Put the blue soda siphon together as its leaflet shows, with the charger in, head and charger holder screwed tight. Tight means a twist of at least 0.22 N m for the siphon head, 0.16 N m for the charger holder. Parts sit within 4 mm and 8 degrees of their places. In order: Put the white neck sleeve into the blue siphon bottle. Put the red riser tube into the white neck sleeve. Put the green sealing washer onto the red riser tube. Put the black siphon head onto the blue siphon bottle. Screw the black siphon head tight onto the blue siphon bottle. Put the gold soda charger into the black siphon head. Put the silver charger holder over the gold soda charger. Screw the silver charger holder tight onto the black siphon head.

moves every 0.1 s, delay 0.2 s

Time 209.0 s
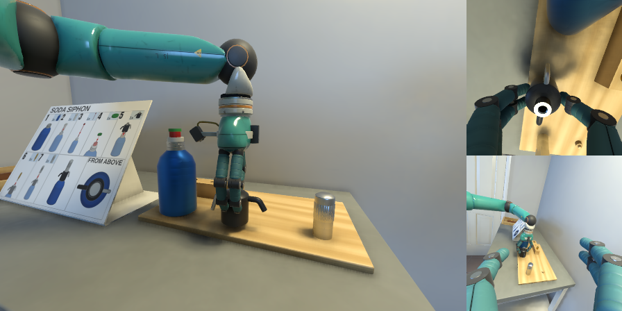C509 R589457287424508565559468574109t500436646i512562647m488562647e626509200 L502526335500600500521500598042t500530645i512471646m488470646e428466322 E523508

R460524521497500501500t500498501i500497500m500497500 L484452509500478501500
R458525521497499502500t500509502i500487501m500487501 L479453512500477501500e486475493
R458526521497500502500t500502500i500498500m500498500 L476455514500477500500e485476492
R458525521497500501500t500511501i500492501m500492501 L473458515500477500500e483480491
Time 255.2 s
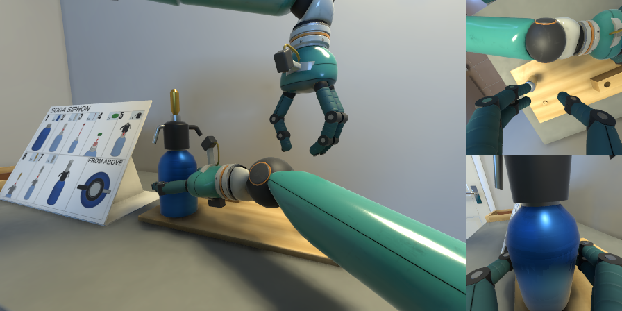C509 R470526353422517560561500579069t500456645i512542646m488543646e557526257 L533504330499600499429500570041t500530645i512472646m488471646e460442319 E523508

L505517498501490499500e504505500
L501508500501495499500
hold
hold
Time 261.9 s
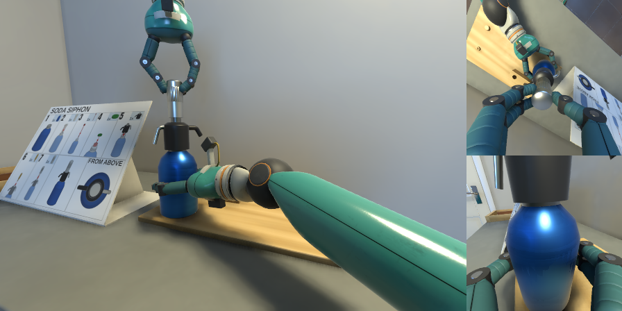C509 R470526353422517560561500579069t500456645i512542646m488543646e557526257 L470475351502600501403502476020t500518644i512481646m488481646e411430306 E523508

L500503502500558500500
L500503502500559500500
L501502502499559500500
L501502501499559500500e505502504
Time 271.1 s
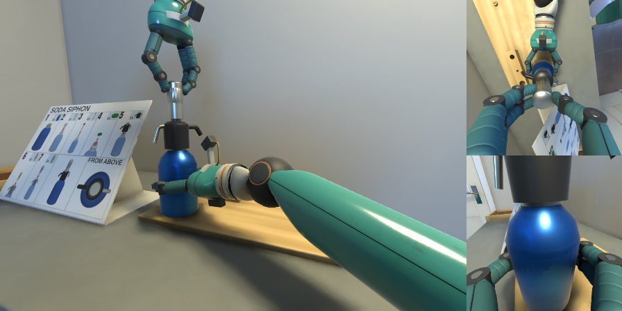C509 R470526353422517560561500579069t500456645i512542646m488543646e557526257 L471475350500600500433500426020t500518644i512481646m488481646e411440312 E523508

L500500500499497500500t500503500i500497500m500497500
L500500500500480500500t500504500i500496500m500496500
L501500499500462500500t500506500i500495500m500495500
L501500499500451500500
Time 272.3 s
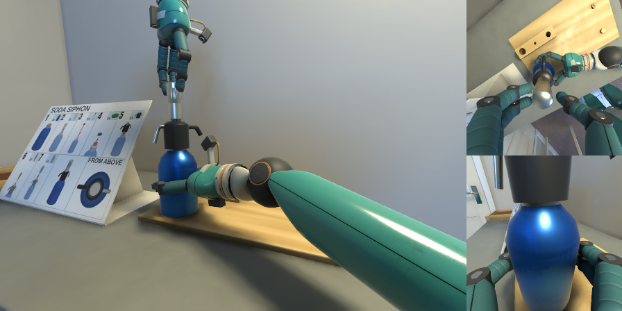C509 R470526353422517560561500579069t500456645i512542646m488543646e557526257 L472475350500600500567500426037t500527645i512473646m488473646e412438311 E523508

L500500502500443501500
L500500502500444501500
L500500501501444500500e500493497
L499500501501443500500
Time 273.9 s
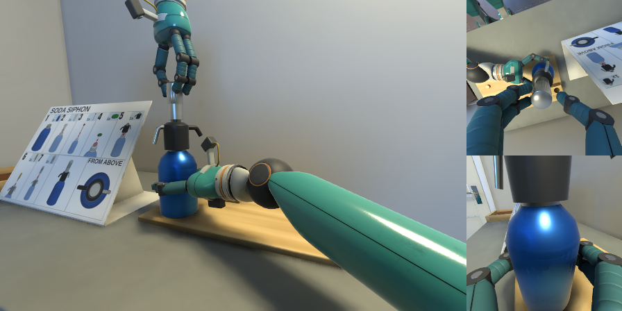C509 R470526353422517560561500579069t500456645i512542646m488543646e557526256 L470475351500600500423500563037t500528645i512473646m488473646e412431307 E523508

L500500498500455500500e500495497
L500500499500472500500t500495500i500505500m500504500
Lt500495500i500505500m500504500
Lt500495500i500499500m500504500
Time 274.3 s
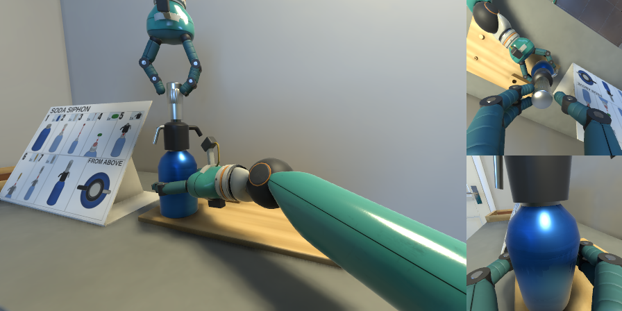C509 R470526353422517560561500579069t500456645i512542646m488543646e557526257 L470475351500600499402500482030t500524645i512477646m488477646e412429306 E523508

Lt500495500i500499500m500501500
L500500500500503500500t500490496i500509497m500507498
L500500501500516500500t500483492i500517494m500514495
L500500501500531500500t500481491i500519493m500517494
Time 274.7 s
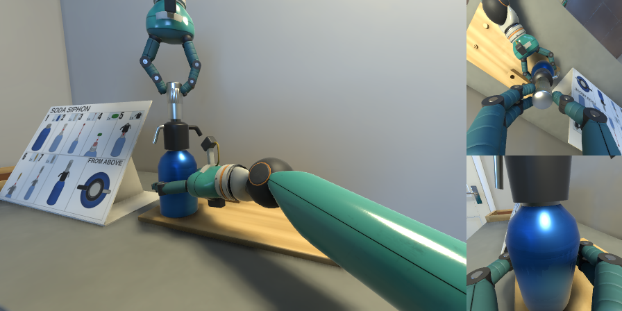C509 R470526353422517560561500579069t500456645i512542646m488543646e557526257 L470475351500600499404500473024t500520646i512478647m488478647e412429306 E523508

L500500502500544500500i500518494
L500500502499553500500e501503502
L501500502499558500500
L501500501500559500500t500479490i500519493m500518494
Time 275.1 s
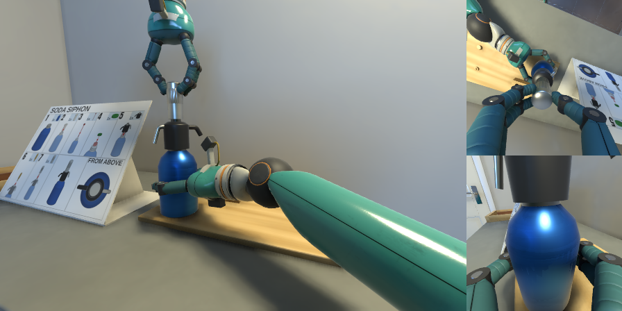C509 R470526353422517560561500579069t500456645i512542646m488543646e557526257 L470475351500600500400500505021t500518645i512480646m488480646e412430307 E523508

L501500501500558500500t500476488i500522491m500520492
L501500501499558500500t500473486i500524490m500522491e501503502
L502500500499558500500
L502500500499558499500
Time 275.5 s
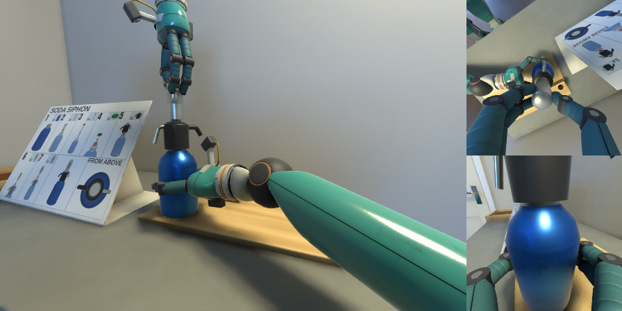C509 R470526353422517560561500579069t500456645i512542646m488543646e557526257 L471475352500600500447500585020t500518645i512480646m488480646e412432308 E523508

L502500500499558499500
L501500500500559500500e501501501
L502500499500558500500
L502500498499558500500
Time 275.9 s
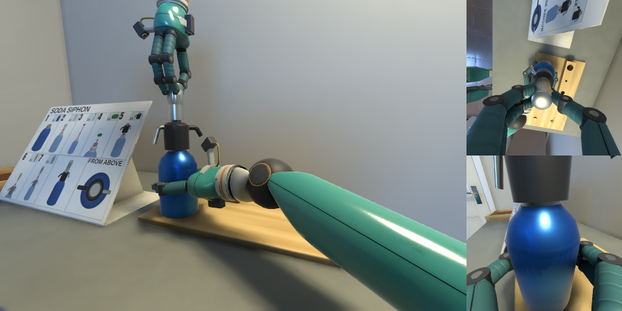C509 R470526353422517561561500579069t500456645i512542646m488543646e557526256 L471476352500600499531501595020t500517644i512480646m488480646e413435309 E523508

L501500499499558499500t500476488i500522491m500520492
L500500499499559499500m500521492
L500500498500559500500t500474487i500524491m500522491
L500500498500558500500e498503500
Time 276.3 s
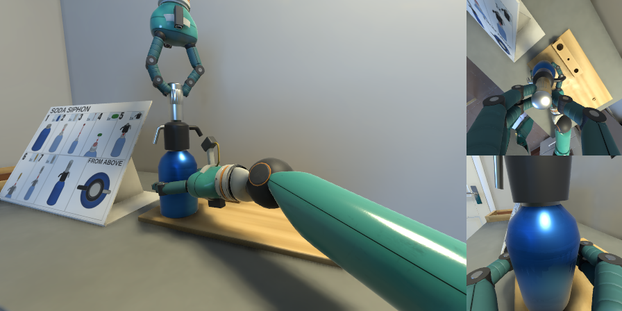C509 R470526353422517561561500579069t500456645i512542646m488543646e557526257 L472476351500600499588501548020t500517644i512480646m488480646e413436310 E523508

L500500498499558500500
L499500499499558500500
L499500499499558499500e499503501
L498501499499558499500
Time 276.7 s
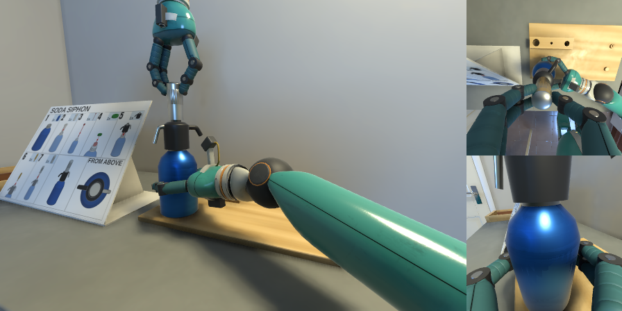C509 R470526353422517561561500579069t500456645i512542646m488543646e557526257 L472475351500600500589500454020t500517645i512481646m488480646e412438311 E523508

L498501499499559500500
L498500500499559500500e500503501
L499501500499558500500
L498501500499557500500
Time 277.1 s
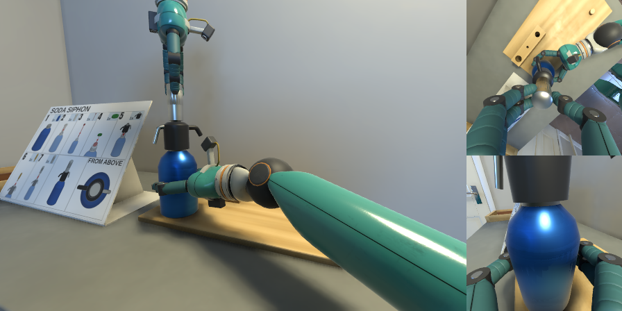C509 R470526353422517561561500579069t500456645i512542646m488543646e557526257 L471476350500600500532500405020t500517645i512481646m488480646e412440311 E523508

L498501501499550500500
L499500501499540500500t500480491i500518493m500517494
L500500501500522500500t500493497i500506498m500506498
L500499500500508500500t500501500i500499500m500499500
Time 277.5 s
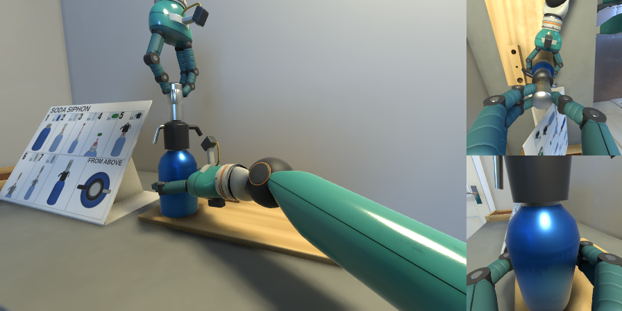C509 R470526353422517561561500579069t500456645i512542646m488543646e557526257 L471476350500600500443500418020t500517645i512481646m488480646e411441312 E523508

Lt500502500i500498500m500498500
L500499500500496500500t500502500i500497500m500497500e500497499
L500500500500480500500t500503500i500496500m500496500e501495499
L501500500500463500500t500507500i500495500m500494500
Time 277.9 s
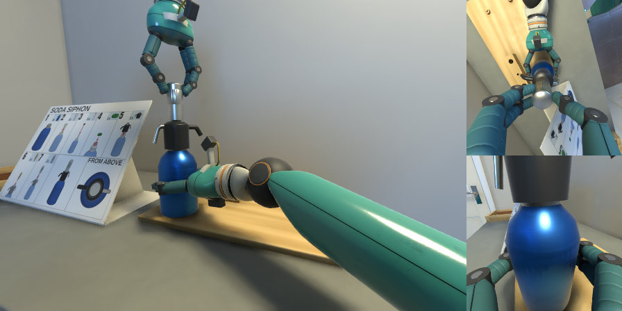C509 R470526353422517561561500579069t500456645i512542646m488543646e557526257 L471475350500600500427500431024t500520645i512479647m488478646e412442312 E523508

L501500499501451500500m500496500
L502500499501446501500i500498500m500499500
L502500500500444501500e502493498
L502500501500443500500
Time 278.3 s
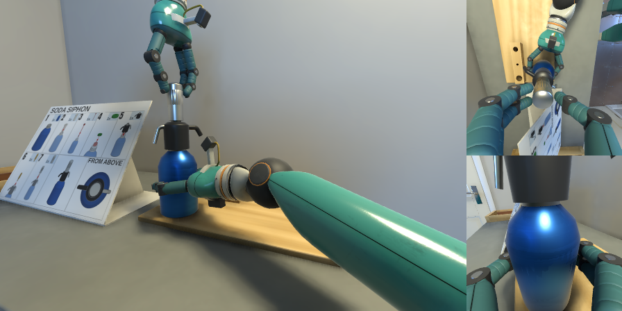C509 R470526353422517560561500579069t500456645i512542646m488543646e557526257 L471475350500600500468500405035t500526645i512474647m488473646e411441312 E523508

L501500501501443500500
L501500501501443500500
L501500501501443500500
L501500501501443501500e502495499
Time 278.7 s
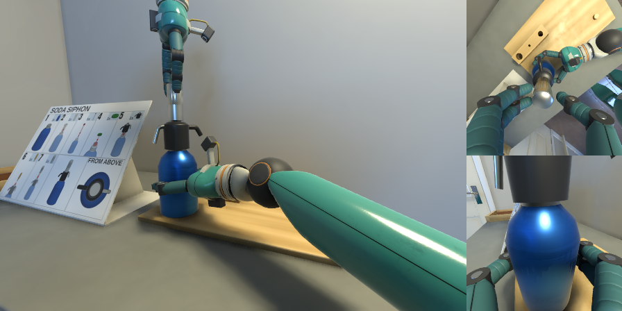C509 R470526353422517560561500579069t500456645i512542646m488543646e557526257 L472475350500600499549500413037t500528645i512474647m488474646e412438311 E523508

L500500501501443501500
L500500501501443500500
L500501502500443500500e500494497
L500500502500444500500
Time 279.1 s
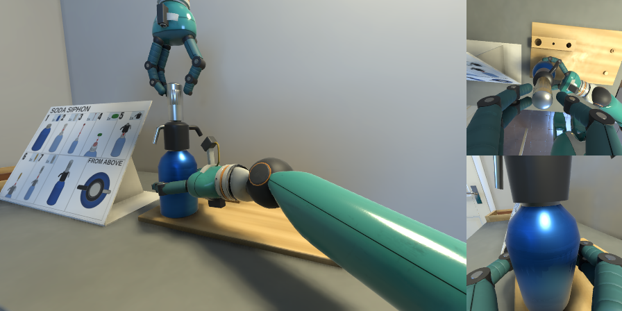C509 R470526353422517560561500579069t500456645i512542646m488543646e557526257 L472475351499600500598501480037t500528645i512474647m488474646e413437311 E523508

L500499501501444500500
L499500501501443500500
L498500501501443501500
L498500501500443501500
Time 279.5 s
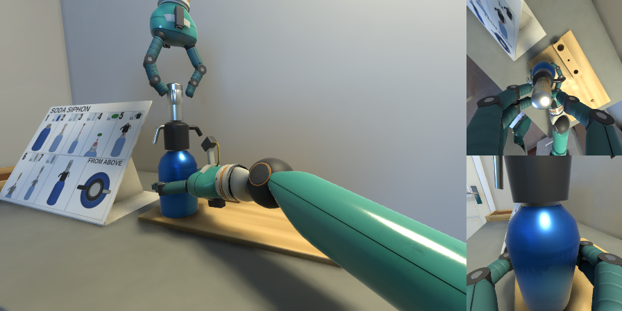C509 R470526353422517560561500579069t500456645i512542646m488543646e557526257 L472476351500600500580500560037t500528645i512474647m488474646e413435310 E523508

L499500500500444500500e500494497
L499500500501444500500
L498499500501443501500
L498500500501443500500
